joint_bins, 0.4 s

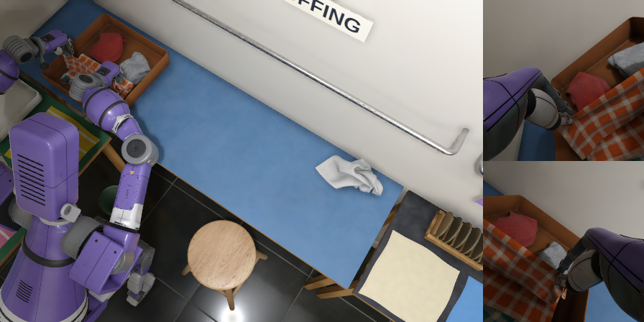R joints 138 -12 -88 65 52 -77 79, 624 219 882, 18 10 -98, 98 7 19, 0, tips 16 41 124, 20 55 126, 1 51 125, -12 47 122. L joints 126 73 -70 91 74 -62 15, 631 418 903, 20 7 -98, -98 7 -19, 0, tips 16 -41 125, 21 -52 126, 6 -50 126, -12 -47 122. Torso joints 217. Base. Camera 156 -570 2126, 31 16 -93, 49 -87 1

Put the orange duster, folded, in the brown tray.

125 124 126 130 144 120 127 0 128 128 128 128 128 128 128 128 128 128 128 128 120 139 125 141 134 117 138 0 128 128 128 128 128 128 128 128 128 128 128 128 128 128 128 128
